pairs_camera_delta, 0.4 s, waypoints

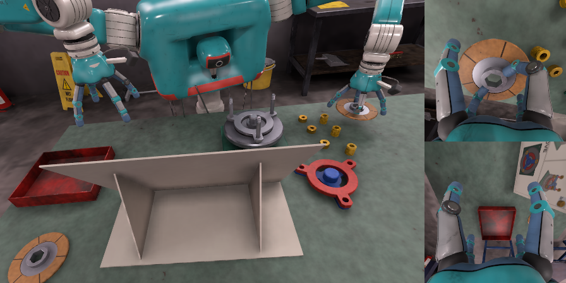R -242 -81 541, 8 75 65, -67 53 -52, 126, tips 0 -73 123, 72 0 123, 0 72 123, -72 0 123. L 461 -107 736, 8 76 65, -42 62 -67, 37, tips 0 25 111, 75 0 122, 0 -25 111, -76 0 122. Base. Camera 490, -9 -76 -64

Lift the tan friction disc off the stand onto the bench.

R: position x=+0 y=+0 z=+0 rotation rx=+0.1 ry=+0.0 rz=-0.2 | L: position x=+18 y=+37 z=+34 rotation rx=+0.2 ry=+1.2 rz=+1.0 grip=-14 thumb thumb_x=+0 thumb_y=-8 thumb_z=-4 index index_x=+0 index_y=+0 index_z=+0 middle middle_x=+0 middle_y=+11 middle_z=-5 ring ring_x=-1 ring_y=+0 ring_z=-1 | base forward=-1 left=+0 turn_left=+0.0
